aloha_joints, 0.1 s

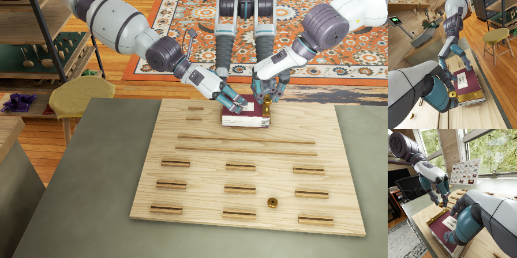R joints 114 60 -109 122 -107 8 -128, 598 -32 85, -21 69 -69, 89 43 15, 50, tips 22 23 154, 30 93 154, 6 92 155. L joints 139 47 -121 117 104 -32 -17, 630 60 115, 0 0 -100, -24 97 0, 9, tips 22 -37 153, 24 -78 156, 9 -55 79. Torso joints 370. Base. Camera 1431 -30 772, -71 -11 -70, -11 99 -5
[2.434, 0.814, -2.120, 2.035, 1.817, -0.563, -0.303, 0.07, 0.022, -0.037, 0.153, 0.024, -0.078, 0.156, 0.009, -0.055, 0.079, 1.993, 1.045, -1.902, 2.126, -1.861, 0.143, -2.241, 0.42, 0.022, 0.023, 0.154, 0.030, 0.093, 0.154, 0.006, 0.092, 0.155, 0.370, 0.000, 0.000, 0.000]

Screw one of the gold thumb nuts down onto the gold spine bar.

[2.432, 0.813, -2.118, 2.031, 1.820, -0.565, -0.306, 0.00, 0.022, -0.048, 0.151, 0.025, -0.066, 0.153, 0.009, -0.055, 0.079, 1.978, 1.043, -1.902, 2.118, -1.876, 0.133, -2.247, 0.47, 0.009, 0.017, 0.153, 0.030, 0.093, 0.154, 0.005, 0.092, 0.155, 0.369, 0.000, 0.000, 0.000]
